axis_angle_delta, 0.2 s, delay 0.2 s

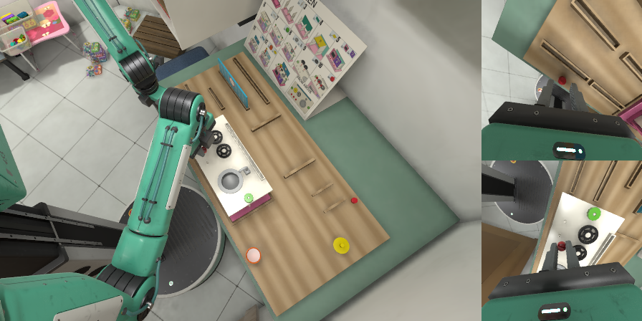R 368 -40 978, 0 0 -100, 90 44 0, 17. L 343 240 852, 0 0 -100, 41 -91 0, 33. Base. Camera 320 -348 1620, 16 32 -93, 81 -58 -6

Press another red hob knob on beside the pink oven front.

right position: -0.7 0.7 -1.3; rotation: 0.45 0.11 0.89 1.0; gripper: 0.0
left position: 0.0 0.0 0.0
base: 0.0 0.0 0.0
